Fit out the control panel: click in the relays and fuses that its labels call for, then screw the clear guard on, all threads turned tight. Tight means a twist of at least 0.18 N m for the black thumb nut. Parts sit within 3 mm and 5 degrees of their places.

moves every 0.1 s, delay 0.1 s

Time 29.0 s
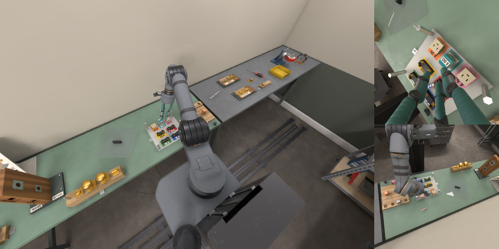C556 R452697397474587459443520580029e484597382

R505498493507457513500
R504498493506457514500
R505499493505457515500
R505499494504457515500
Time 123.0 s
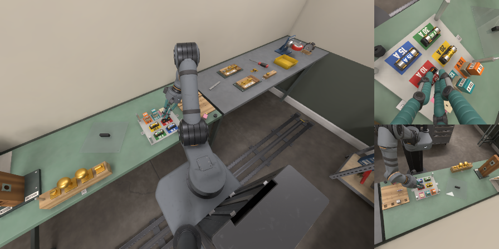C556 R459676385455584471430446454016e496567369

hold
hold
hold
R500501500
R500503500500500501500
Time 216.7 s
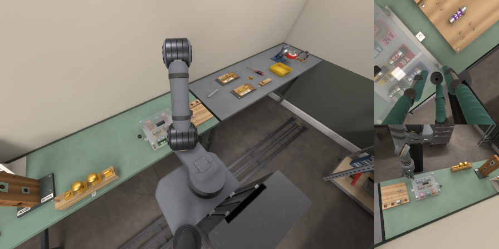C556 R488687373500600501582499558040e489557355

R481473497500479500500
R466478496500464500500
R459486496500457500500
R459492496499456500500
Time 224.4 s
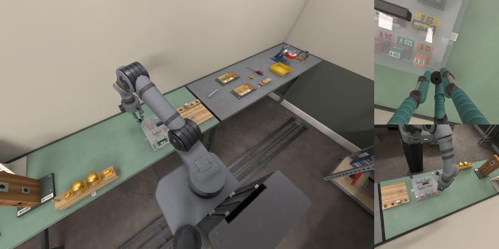C556 R413687384499600500506500400026e447577353

R499501500
hold
hold
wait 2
R499501500500504500500
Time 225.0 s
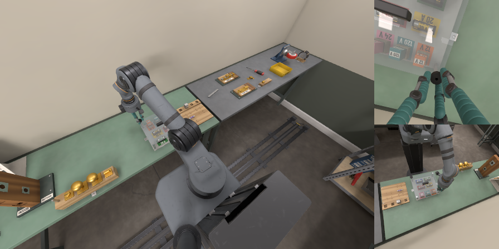C556 R413687384499600500506500400026e447577352

R499502500500524500500
R499502501500546500500
R499502501500555500500
R499502501500557500500
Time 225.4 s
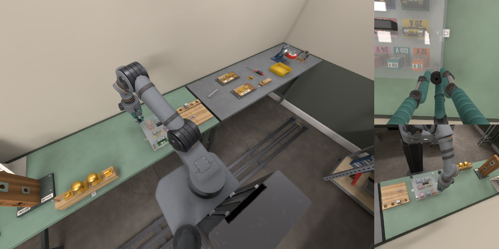C556 R413687384499600500471500404026e447577352

R499502501499557500500
R499502501499557500500
R499502501499558500500
R499502501499558500500
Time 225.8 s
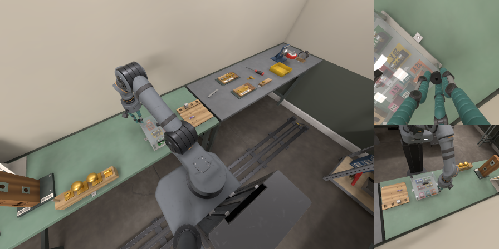C556 R413687384499600500409500459026e445576351

R499502501499557500500
R499502501499557500500
R499502501499557500500
R499502501499558500500
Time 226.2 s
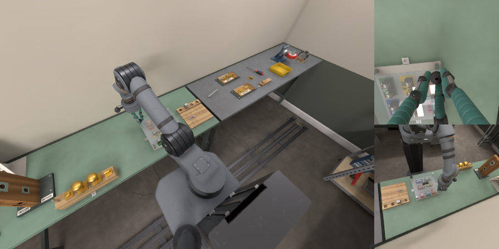C556 R413687384500600501410499543025e444576350

R499502501499558500500
R499502501499558500500
R499502501499558500500
R499502501500557500500
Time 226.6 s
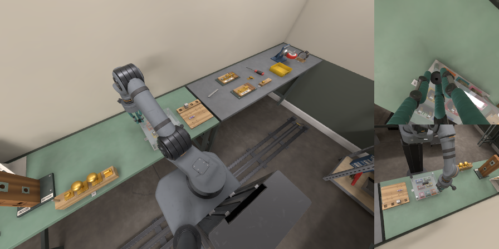C556 R413687384500600500474500597026e443577349

R499502501500557500500
R499502501500554500500
R499502501500534500500
hold
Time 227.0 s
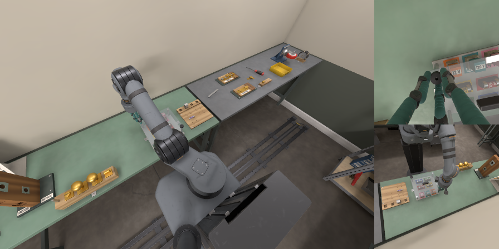C556 R413687384500600500555500583025e442578347

hold
hold
R499501500
hold
hold
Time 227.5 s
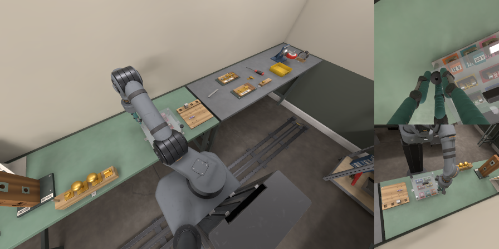C556 R413687384500600500563500577025e442578347

hold
R500500500
hold
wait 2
R500500500500500500511
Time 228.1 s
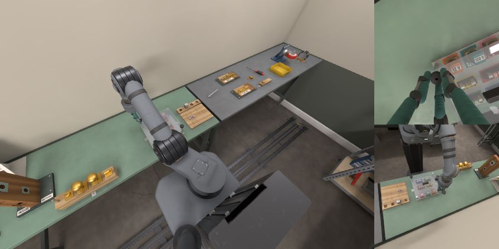C556 R413687384500600500563500577025e442577347

hold
hold
hold
R500500500500495500500
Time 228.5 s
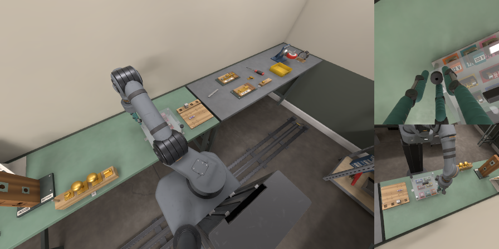C556 R413687384500600500563500577037e442577347

R500500500500473500500
R500501500500452500500
R500501501500444500500
R500500501500442500500
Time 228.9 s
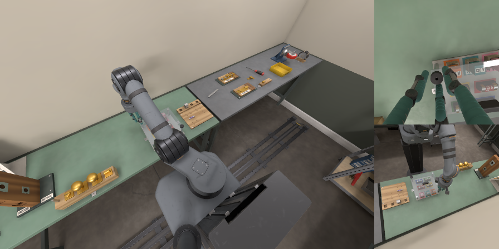C556 R413687384500600500530500595037e442577347

R500499500499442500500
R500500499499442500500
R500500500500442501500
R500500500500442501500
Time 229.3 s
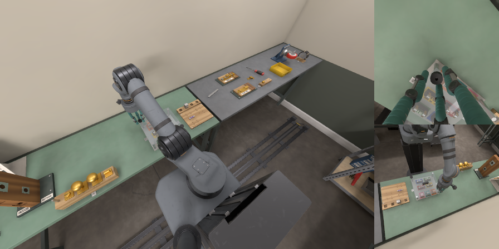C556 R413687384500600500445500584037e443577349

R500500500500442500500
R500500500500442500500
R500500500499442500500
R500500500499442500500
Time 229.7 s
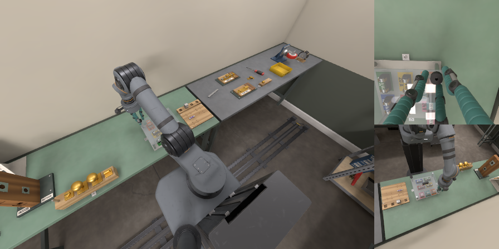C556 R413687384500600501401500510037e444576350

R500500500500442501500
R501500500500442501500
R501500500500442500500
R500500500500442500500
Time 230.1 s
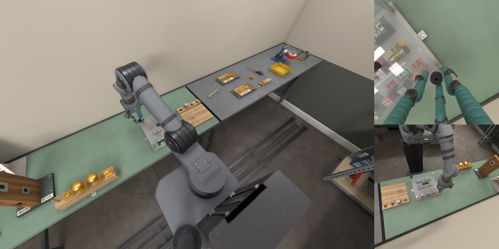C556 R413687384500600500429500429037e446576351

R499500500499442500500
R500500500499442500500
R500500500500442500500
R500500500500442500500
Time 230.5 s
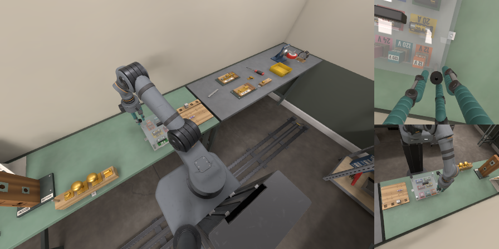C556 R413687384500600500510500401037e447577352

R500500500500442500500
R500501500500442500500
R501501500500442500500
R500500500499442500500
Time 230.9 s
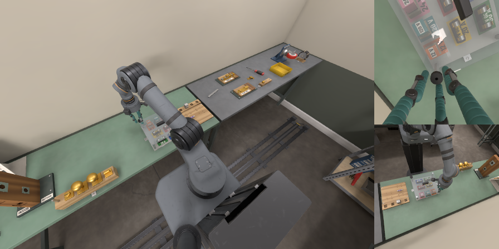C556 R413687384500600500583500445037e448578353

R500499500499442501500
R500500500500447501487
R500500500500469500500
R500500500500490500500
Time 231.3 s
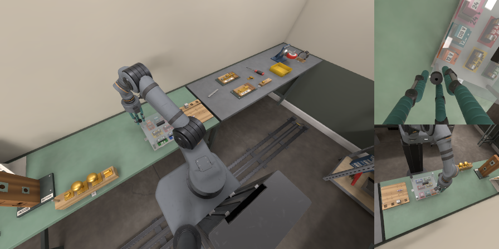C556 R413687384500600500596500527037e450579353

hold
hold
hold
hold
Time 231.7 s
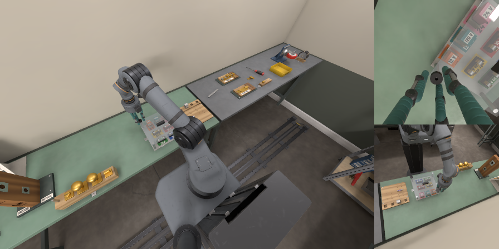C556 R413687384500600500594500535036e450579353

hold
R500500500
hold
R500500500500506500497
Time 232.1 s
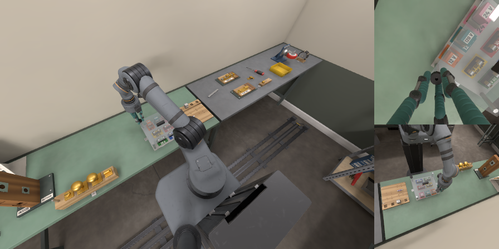C556 R413687384500600500594500535026e450579353

R500500500500527500500
R500500500500548500500
R500500500500556499500
R500500500500558499500
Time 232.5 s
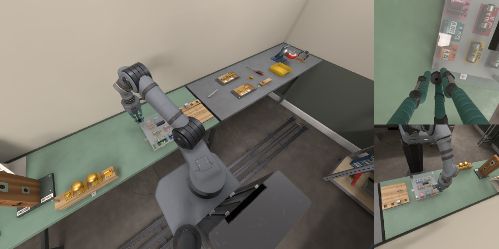C556 R413687384500600500599500486026e449578353

R500500500500559500500
R500500500500558500500
R500500500500558500500
R500500500500558500500
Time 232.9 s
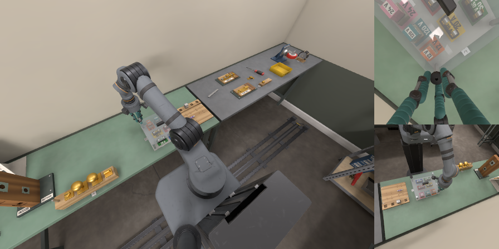C556 R413687384500600500552500415026e448578353

R500500500500558499500
R500500500500558499500
R500500500500559500500
R500500500500559500500
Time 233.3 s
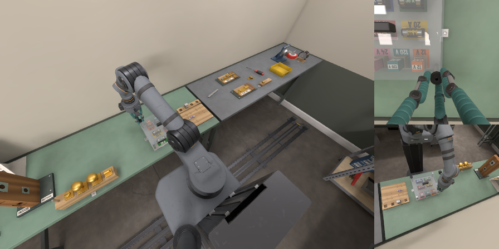C556 R413687384500600500467500406026e447577352

R500500500500558500500
R500500500500558500500
R500500500500558500500
R500500500500558500500
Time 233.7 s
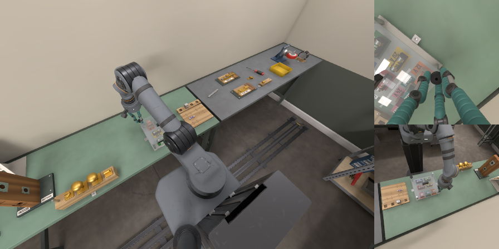C556 R413687384500600500406500466026e445577351

R500500500500558500500
R500500500500559499500
R500500500500558499500
R500500500500558500500
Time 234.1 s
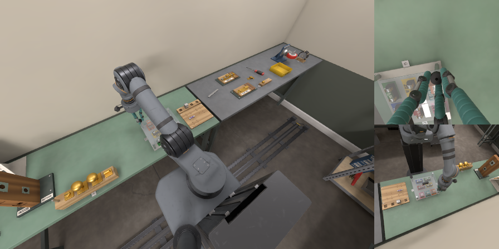C556 R413687384500600500415500552026e444577350

R500500500500558500500
R500500500500558499500
R500500500500558499500
R500500500500558500500
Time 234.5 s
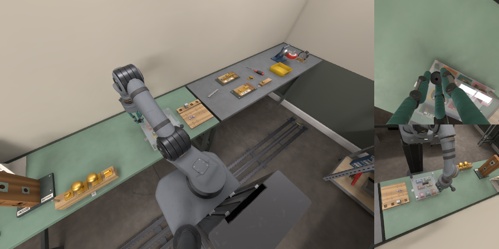C556 R413687384500600500486500599026e443577349

R500500500500558500500
R500500500500553499500
R500500500500532499500
hold
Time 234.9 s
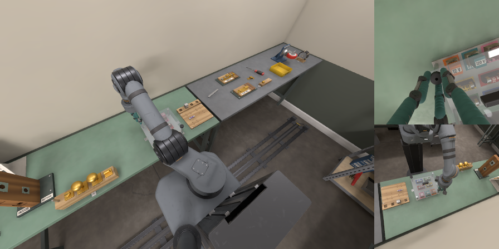C556 R413687384500600500561500579026e442578347

hold
R500500500500500500511
hold
hold
